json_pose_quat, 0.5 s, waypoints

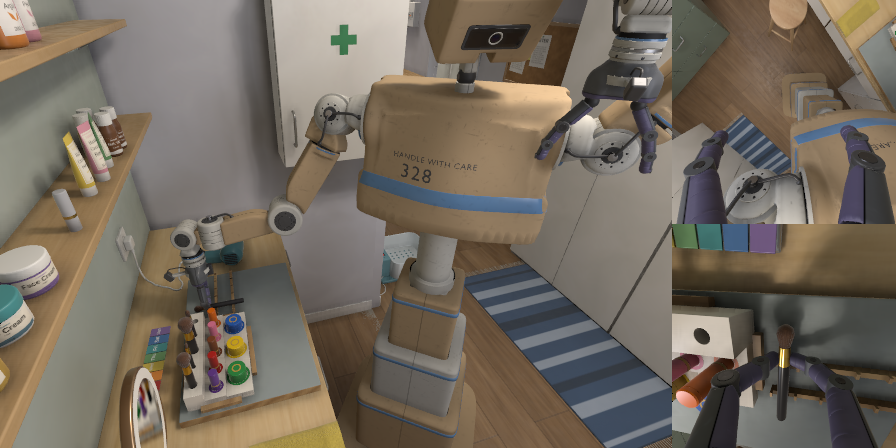R 269 -597 838, 8 13 -99, -77 -62 -14, 9, tips 0 -13 146, 0 13 146. L 169 226 1387, 0 0 -100, 0 -100 0, 126, tips 0 75 146, 0 -74 147. Base. Camera 844 52 1620, -78 -32 -54, -38 93 -1
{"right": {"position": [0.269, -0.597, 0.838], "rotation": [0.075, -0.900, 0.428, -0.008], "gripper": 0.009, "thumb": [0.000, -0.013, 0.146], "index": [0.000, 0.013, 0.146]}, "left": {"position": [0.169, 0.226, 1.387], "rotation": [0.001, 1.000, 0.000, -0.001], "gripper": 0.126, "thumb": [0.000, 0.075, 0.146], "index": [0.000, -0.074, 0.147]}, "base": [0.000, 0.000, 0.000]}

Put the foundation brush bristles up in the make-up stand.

{"right": {"position": [0.316, -0.612, 0.914], "rotation": [-0.116, -0.872, 0.424, -0.216], "gripper": 0.000, "thumb": [0.000, 0.000, 0.141], "index": [0.000, -0.005, 0.138]}}
